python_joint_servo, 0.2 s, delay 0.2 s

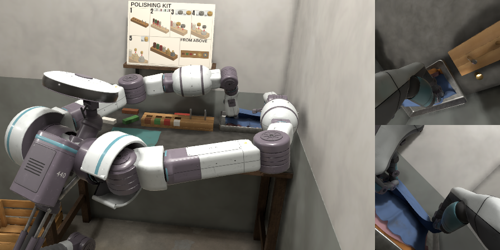R joints -34 123 75 79 95 -19 -10, 1036 -387 899, 56 7 -83, 73 44 53, 0, tips 20 50 154, 30 61 154, 6 61 155. L joints 141 -5 -86 55 73 -82 -89, 973 -207 887, 83 27 -49, 35 43 83, 0, tips 18 -53 152, 33 -61 155, 6 -62 154. Torso joints 167. Base. Camera -586 -866 1582, 78 46 -43, 52 -85 3
right.servo_j([-0.589, 2.144, 1.316, 1.377, 1.665, -0.332, -0.166])
right.gripper.move(0.000)
right.move_thumb(0.020, 0.050, 0.154)
right.move_index(0.030, 0.061, 0.154)
right.move_middle(0.006, 0.061, 0.155)
left.servo_j([2.454, -0.093, -1.506, 0.963, 1.278, -1.426, -1.553])
left.gripper.move(0.000)
left.move_thumb(0.018, -0.053, 0.152)
left.move_index(0.033, -0.061, 0.155)
left.move_middle(0.006, -0.062, 0.154)
torso.move(0.167)
base.move(0.000, 0.000, 0.000)

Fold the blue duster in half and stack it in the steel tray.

right.servo_j([-0.585, 2.127, 1.307, 1.397, 1.660, -0.338, -0.160])
right.move_thumb(0.024, 0.073, 0.145)
right.move_index(0.029, 0.046, 0.148)
right.move_middle(0.007, 0.054, 0.151)
left.servo_j([2.446, -0.094, -1.487, 0.950, 1.303, -1.435, -1.574])
left.move_thumb(0.024, -0.073, 0.145)
left.move_index(0.029, -0.046, 0.148)
left.move_middle(0.007, -0.057, 0.151)
